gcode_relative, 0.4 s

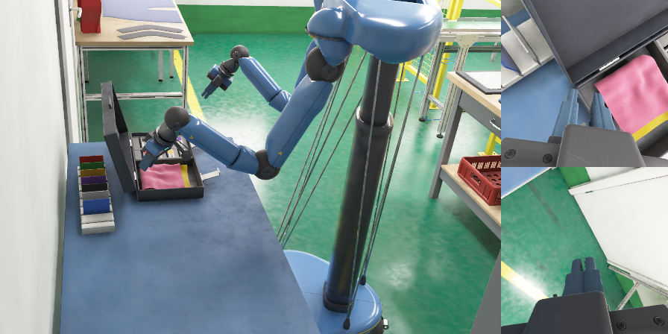R 522 -340 140, 57 0 -82, 82 0 57, 4. L 594 279 146, 47 -18 -87, -36 -93 0, 20. Base. Camera 138 1868 1102, 7 -86 -50, -99 -12 8

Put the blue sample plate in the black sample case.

T1 G91 G1 X0.0 Y0.0 Z0.0 A0.0 B0.0 C0.0 S7.2
T2 G91 G1 X-7.8 Y56.2 Z2.9 A-0.3 B0.0 C14.8 S19.6
